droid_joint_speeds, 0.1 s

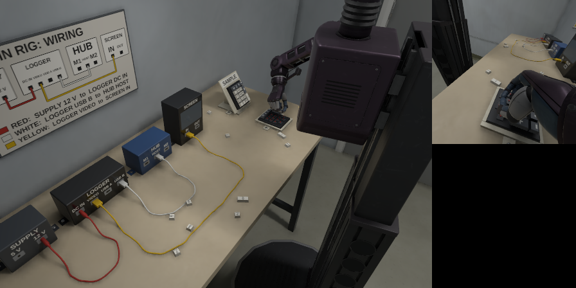R joints -8 78 -29 77 127 -79 -89, 211 -399 54, -49 16 -86, 31 95 0, 0, tips 14 33 91, 16 43 92, 6 36 62, -8 34 56, -18 33 50. Torso joints 738. Base. Camera 74 677 730, 29 -72 -63, -92 -38 0

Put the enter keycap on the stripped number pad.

[-1.01, 0.78, 0.03, 1.07, 0.99, 1.66, -0.37, 0.88, 0.000, -0.060, -0.015, -0.009, 0.068, -0.005, 0.000, 0.000, 0.000, 0.000, 0.000, 0.000, 0.000, 0.000, 0.000, 0.000, 0.000, 0.000, 0.00]
